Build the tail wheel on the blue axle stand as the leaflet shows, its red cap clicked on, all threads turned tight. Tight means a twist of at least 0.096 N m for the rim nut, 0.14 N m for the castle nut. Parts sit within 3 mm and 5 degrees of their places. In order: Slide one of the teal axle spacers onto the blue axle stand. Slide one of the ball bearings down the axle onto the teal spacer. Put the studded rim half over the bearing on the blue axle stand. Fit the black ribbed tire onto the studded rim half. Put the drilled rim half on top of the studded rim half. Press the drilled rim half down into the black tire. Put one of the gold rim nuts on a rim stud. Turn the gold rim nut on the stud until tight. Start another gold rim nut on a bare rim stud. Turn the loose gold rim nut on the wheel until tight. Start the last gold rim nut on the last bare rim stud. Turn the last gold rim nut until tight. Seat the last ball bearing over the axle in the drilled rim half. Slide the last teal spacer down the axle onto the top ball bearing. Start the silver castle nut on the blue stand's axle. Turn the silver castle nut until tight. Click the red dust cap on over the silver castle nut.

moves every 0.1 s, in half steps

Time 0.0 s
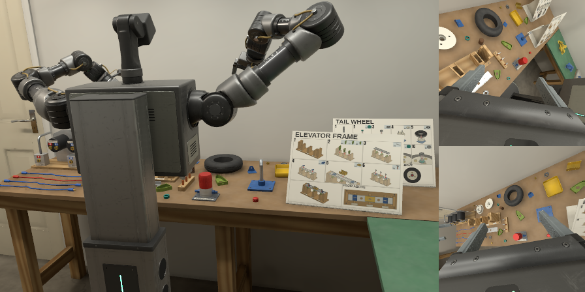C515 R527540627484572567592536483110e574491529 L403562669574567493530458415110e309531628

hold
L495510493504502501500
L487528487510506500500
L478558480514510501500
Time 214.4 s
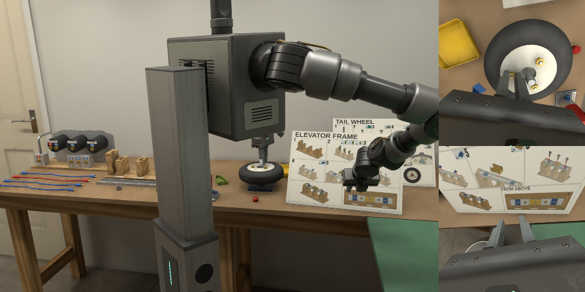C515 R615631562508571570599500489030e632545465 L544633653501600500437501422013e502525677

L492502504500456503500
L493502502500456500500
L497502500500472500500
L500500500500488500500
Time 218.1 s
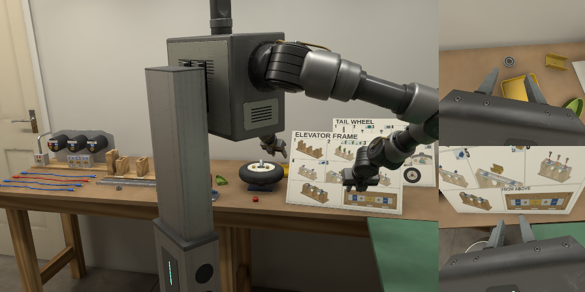C515 R614631562508571570599500489030e632545465 L571642704539570560584500445055e493551673

L514512518513476493500
hold
hold
hold
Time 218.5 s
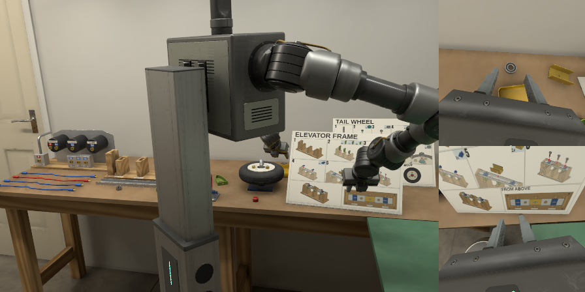C515 R614631562508571570599500489030e632545465 L573643706534565567589500455055e497555670

hold
hold
L511518519
L519534538
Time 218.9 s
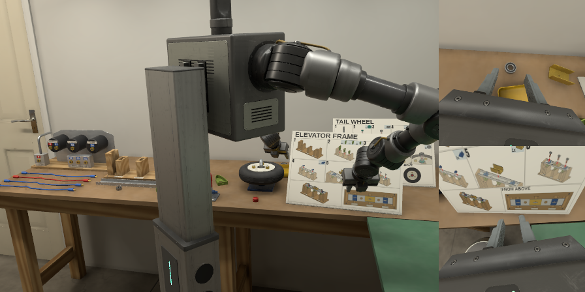C515 R614631562508571570599500489030e632545465 L573644707535565567589500455055e499555669

L522542546
L519540543
L515536532
L511530521
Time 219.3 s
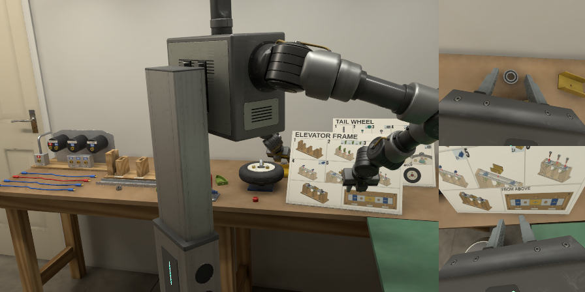C515 R615631562508571570599500489030e632545465 L577653716534565567589500454055e506562663

L505516509
L500506503500500500460
L499500502500500500460
L499500502500500500460
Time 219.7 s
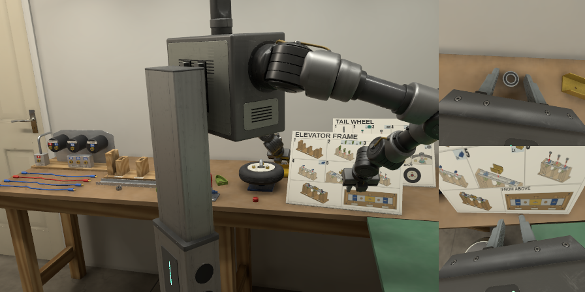C515 R614631562508571570599500489030e632545465 L578655717535565567589500454046e508564660

L500500500500500500460
L500498500500500500466
hold
hold
L500500500
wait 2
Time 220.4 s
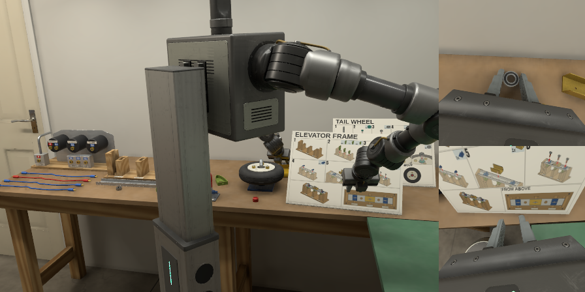C515 R614631562508571570599500489030e632545465 L578655717534566567589500454034e509564660

hold
L498474493500504500500
L494448482500512500500
L483426464500524500500
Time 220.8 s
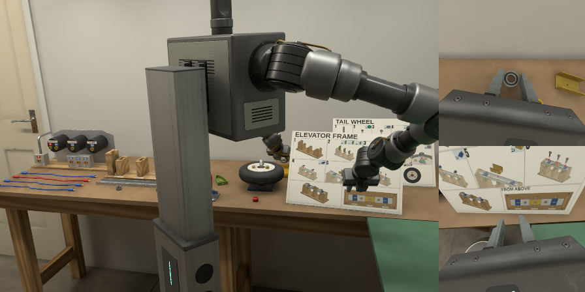C515 R615631562508571570599500489030e632545465 L578648715538565565586500450034e504559665

L473418441500534500500e420418566
L461416421500538500500
L454422407500538500500
L448434401498536499500
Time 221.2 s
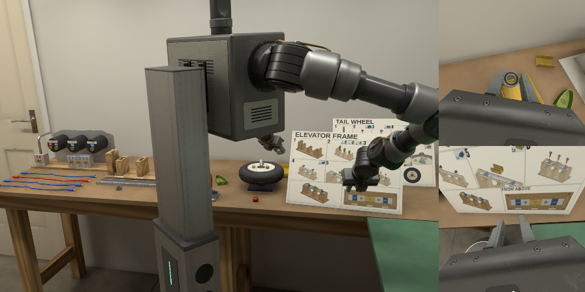C515 R614631562508571570599500489030e632545465 L569632698553565554571500429034e487544677

L445442398498534499500
L439450396500532500500
L436456394500530500500
L435462392500528500500e417498498
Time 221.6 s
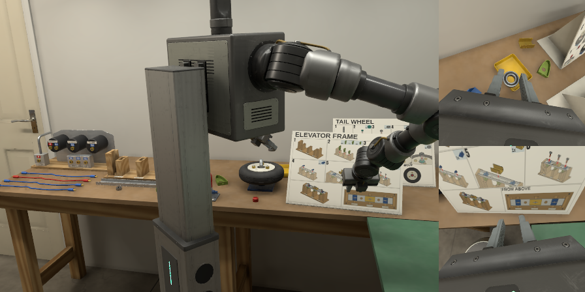C515 R614631562508571570599500489030e632545465 L557622677563566541554500416034e470537680

L435466392500528500500
L430472391500528500500
L429478393498526499500
L430488399498526499500
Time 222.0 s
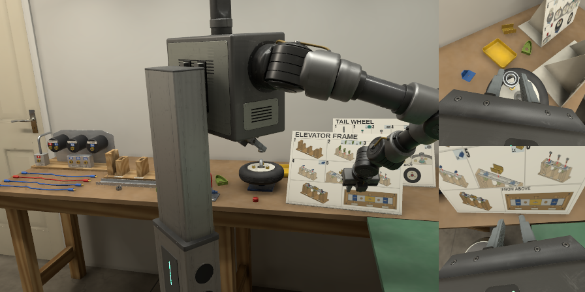C515 R614631562508571570599500489030e632545465 L543617656570566528538500407034e455539678

L437498409500524500500
L451512433501520498500
L469522458501512498500
L485518480
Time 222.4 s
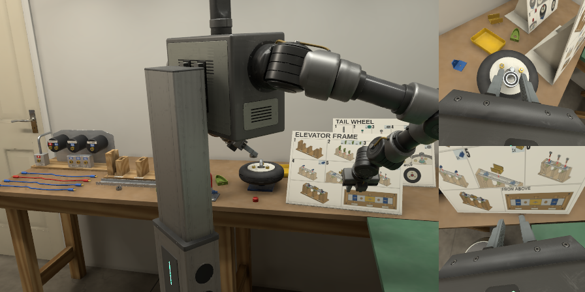C515 R614631562508571570599500489030e632545465 L534619643573565520527500404034e448544675

L496508492
hold
hold
hold
L523502506
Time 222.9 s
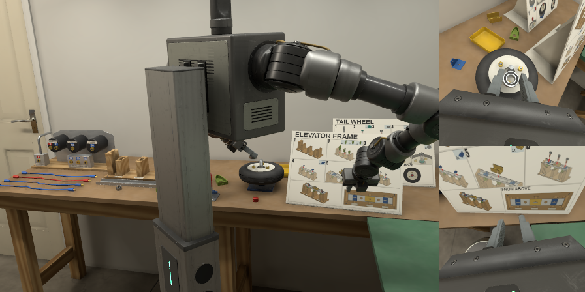C515 R614631562508571570599500489030e632545465 L534620643573565520527500404034e448546675

L546506513
L549508516
L535510510
L518512504
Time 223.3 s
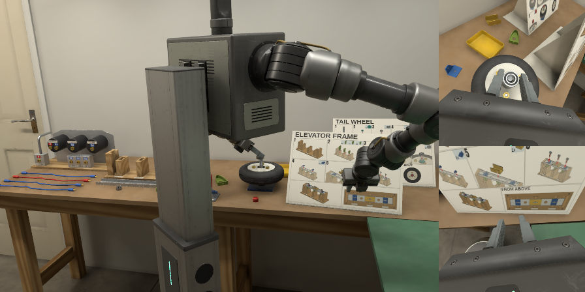C515 R615632562508571570599500489030e632545465 L542622645573565520527500404034e454546676

L504516501
L498522499
L498528499
L500536500
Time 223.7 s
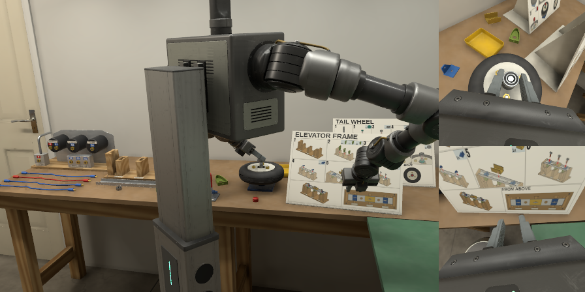C515 R614631562508571570599500489030e632545465 L543626646573565520527500404034e456549675

L501538498
L501524498
hold
hold
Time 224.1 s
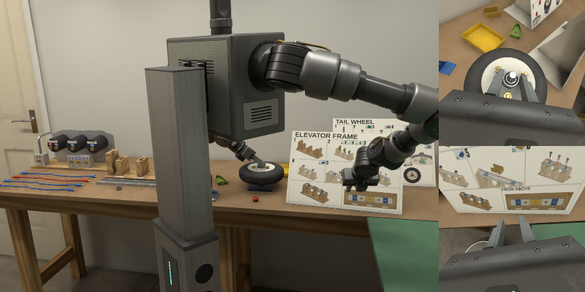C515 R614631562508571570599500489030e632545465 L543631646573565520527500404034e457552674

hold
L500502500499500494500
L498506499500500490500
L498508499500502490500
L498508499
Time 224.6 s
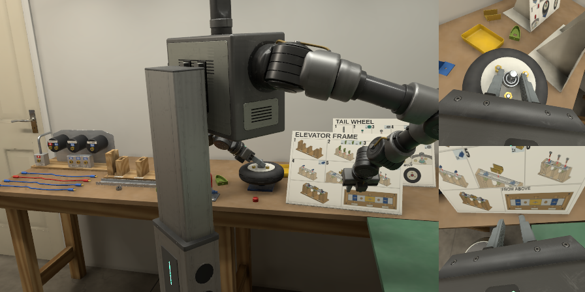C515 R614631562508571570599500489030e632545465 L543632646576562520526499404034e457554673

L498508499500500500500
hold
hold
L500502500
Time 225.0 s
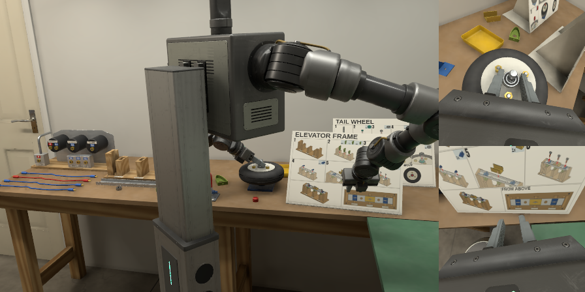C515 R614631562508571570599500489030e632545465 L543632646577561521527499404034e456554673

L500496500
L500490500
L500484500
hold
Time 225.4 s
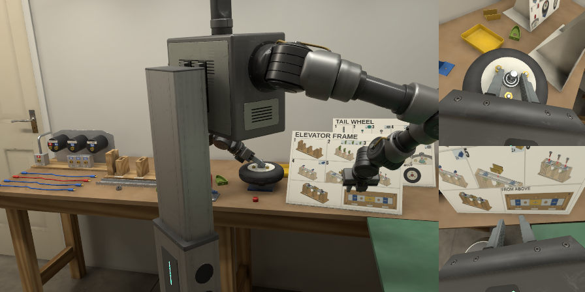C515 R615632562508571570599500489030e632545465 L543632646575562520526499404034e456553674

hold
hold
hold
hold
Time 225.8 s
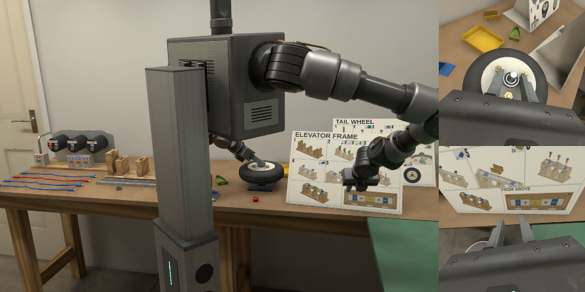C515 R615631562508571570599500489030e632545465 L543631646576562520526499404034e456553674

L498494499502500501500
L498496499501500506500
L498496499
L498496499
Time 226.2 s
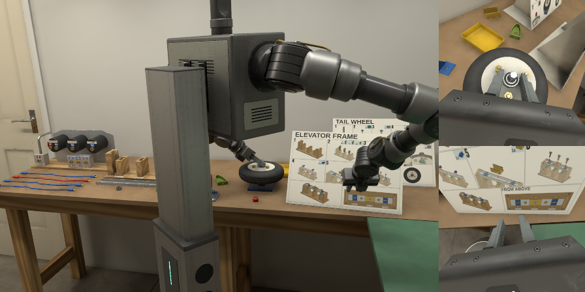C515 R615631562508571570599500489030e632545465 L543632646574565520526500404034e457552674

L498496496
L501494493
L502500491
L505504491
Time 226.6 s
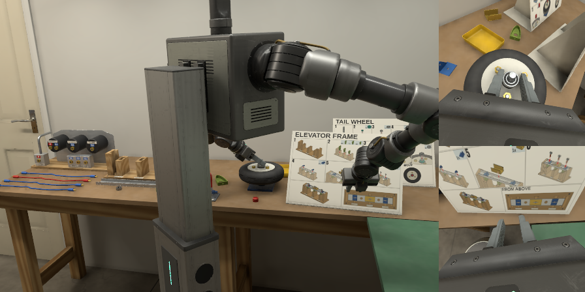C515 R614631562508571570599500489030e632545465 L543631646574564521527501404034e457553674

hold
hold
L501502493
L500500497
L500498497
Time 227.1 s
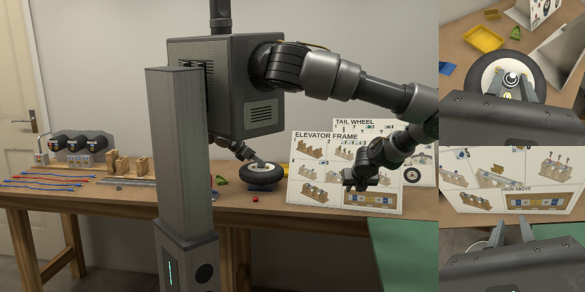C515 R614631562508571570599500489030e632545465 L543631646574564521527500404034e457552674

L500494497
hold
hold
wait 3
L498506499
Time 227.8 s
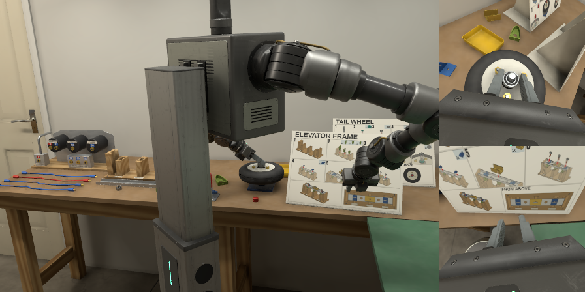C515 R614631562508571570599500489030e632545465 L543630646574564520527500404034e456552674

L497512500
L497514500
L497512500
L498510499
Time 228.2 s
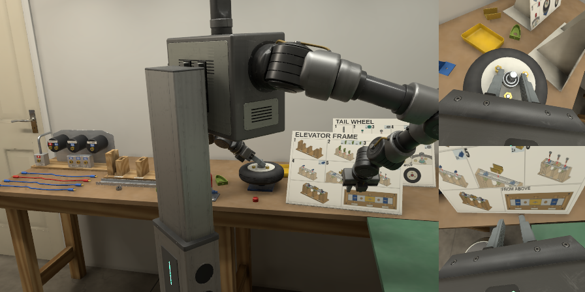C515 R614631562508571570599500489030e632545465 L543632646574564520526500404034e456553674

L498508499
L498508499
hold
hold
L498514499499500504500
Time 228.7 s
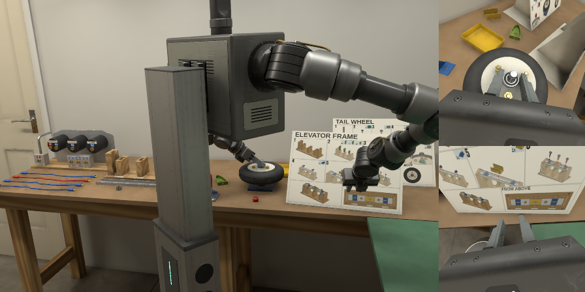C515 R614631562508571570599500489030e632545465 L543632646575563520526500404034e456553674

L498518499
L498524499498500506500
L498528499
L498528499
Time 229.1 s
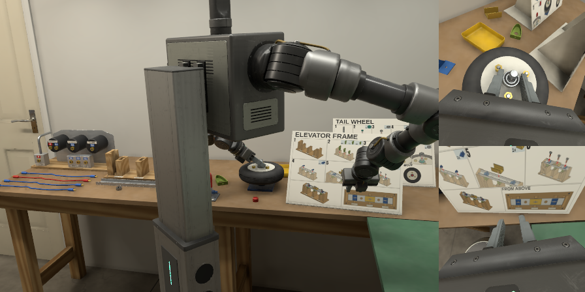C515 R614631561508571570599500489030e632545465 L543633646574564521527500404035e457554674

L498520499
L498508499499502504500
L498498499500502503500
L498494499
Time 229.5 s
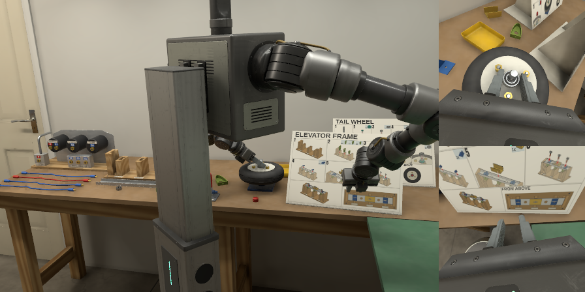C515 R614632562508571570599500489030e632546465 L543633646574564521527500404034e457553674

L498494499500502500510
L498494499500500500505
hold
L497500498500500500500
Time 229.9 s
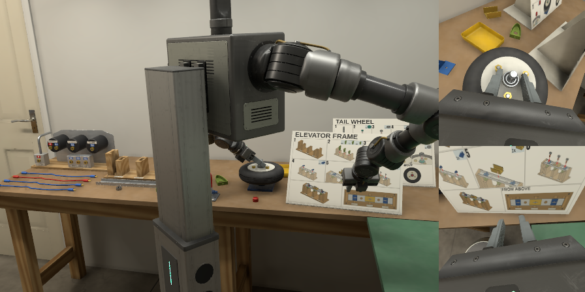C515 R614631562508571570599500489030e632545465 L543632646574565520527500404039e456553674

L500500500
L499494502
L499486502
hold
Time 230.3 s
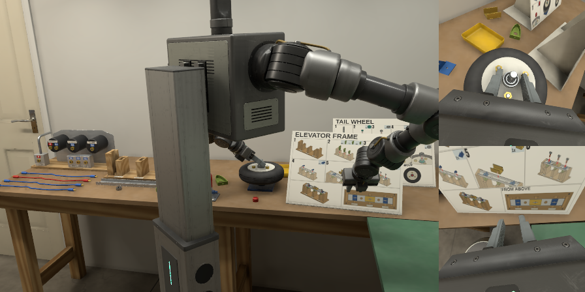C515 R614631562508571570599500489030e632545465 L542631646574565520526500404039e456552674

hold
hold
L500500500500500500482
hold
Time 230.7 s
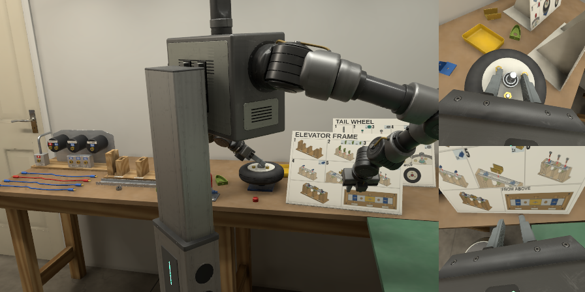C515 R614631562508571570599500489030e632545465 L542630646574565520526500404039e456552674

hold
hold
hold
hold
L502506501
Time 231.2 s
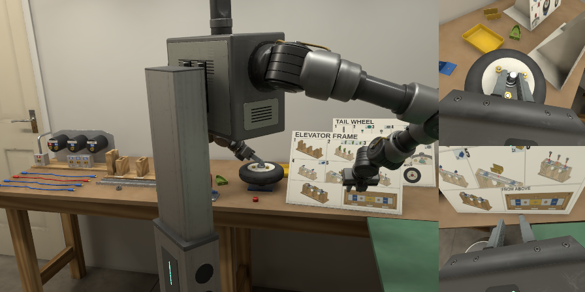C515 R614631562508571570599500489030e632545465 L542630646574565520526500404021e455552674

L500516500e514504501
L500524500500500503500e517506501
L497536500499500507500
L497546500
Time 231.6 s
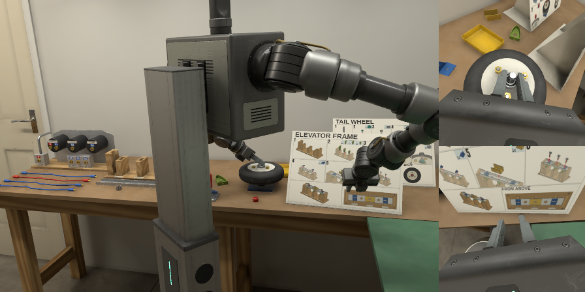C515 R614631561508571570599500489030e632545465 L543631646574564521527500404021e457552674

L496558502498502509500
L495562503499502512500
L495562506
R504502508 L505506509499500502500
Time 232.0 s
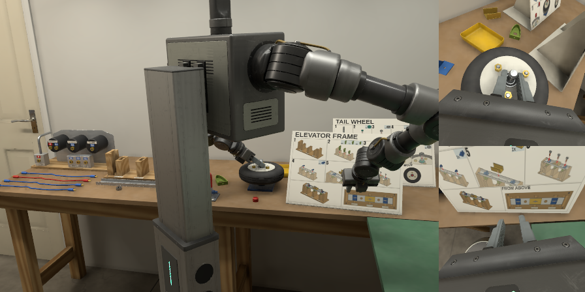C515 R614631561508571570599500489030e632545465 L543633646575563520527499404021e457553674

L505506504499500502500
hold
hold
hold
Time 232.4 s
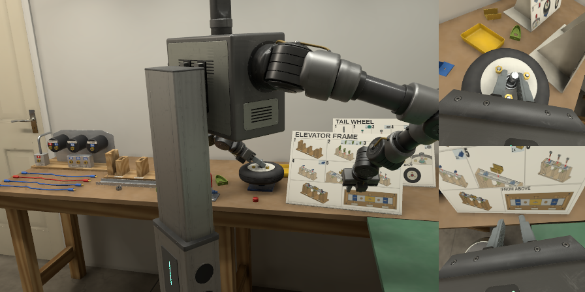C515 R615632562508571570599500489030e632546465 L544633646575563520527499404021e457554674

L496494499499500507500
L493484499500500510518
L497482500499500507500
hold
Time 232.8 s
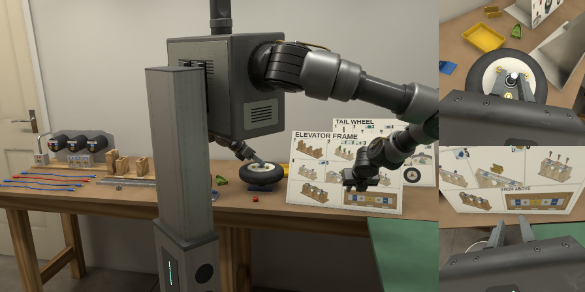C515 R614632562508571570599500489030e632546465 L543631646572566520527500404032e457551675

hold
hold
hold
hold
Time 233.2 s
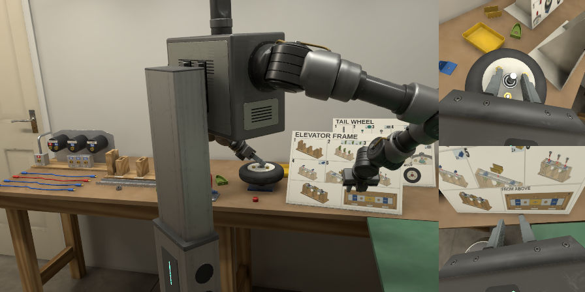C515 R614632562508571570599500489030e632545465 L543630646572566520527500404039e457550675

hold
R505488478500512500500 L496490499
R512476453500524500500 L492478497
R522474418500540500500 L488466496
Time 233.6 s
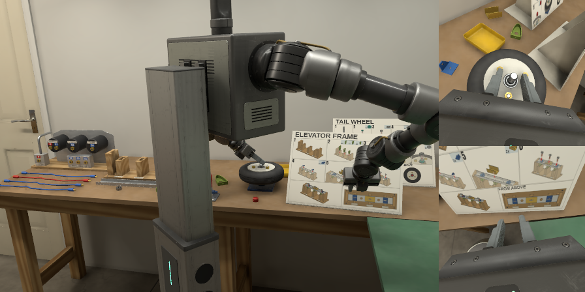C515 R616629558514571569598500481030e631545461 L542629646572567520527500404039e455549675

R529484393500550500500 L487460494
R534494376500556500500e463510402 L485450506500502500500
R535502372501558498500e458512405 L484444518
R536506368501558498500e453514414 L476452534500502500500
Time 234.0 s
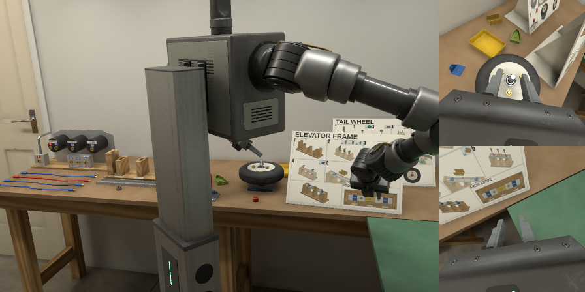C515 R622627534538571559584500446030e624546441 L539619647572567520526500403039e449541676

R535510369500556500500 L467468542500504497500
R536510368500556500500 L468482541
R536512368500556497500 L475492531498504499500
R535512372500556497500 L489498517500502500500
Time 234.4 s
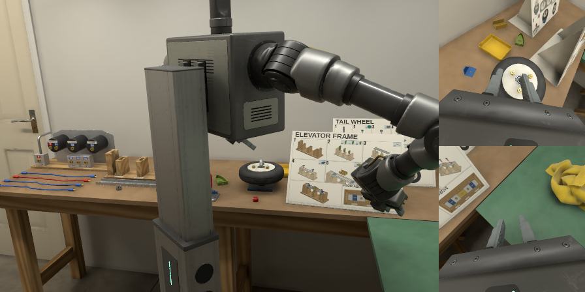C515 R629629507558571540557500418030e615548427 L533614655573566518524500403039e439532675

R533514381498556499500
R526512409500546500500e486510489
R519510434500536500500
R512504466500520497500
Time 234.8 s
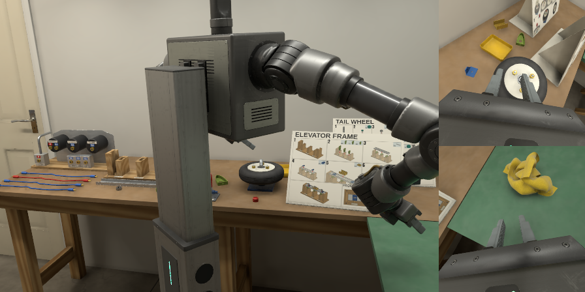C515 R634631487568571519527500404030e611549422 L533614656573566518523500403039e438532675

R504502485498508499500
R501500498500502500500
R502500501
hold
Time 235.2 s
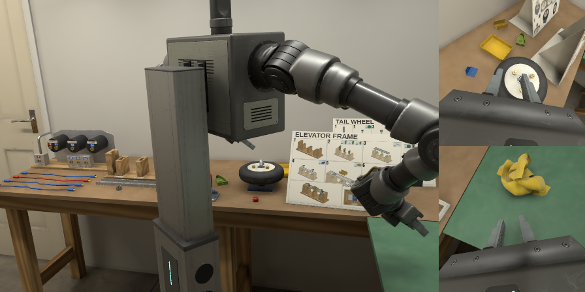C515 R634631485569571516523500403030e611550422 L533614656573566518523500403039e438532675

B500500503
B500500513
B500500528
R500500503 L496500502 B500500543
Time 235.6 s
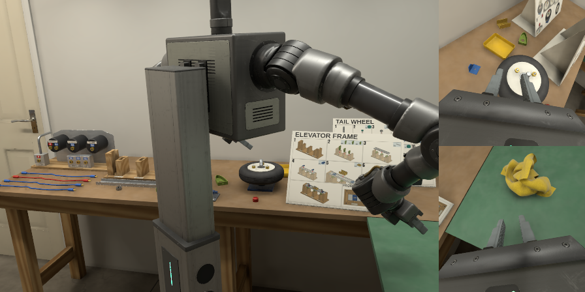C515 R636632490568571519527500404030e614550427 L528614657572566520527500404039e433532673

B500500556
R499498504 L496500502 B500500565
L497500500 B500500572
B500500574
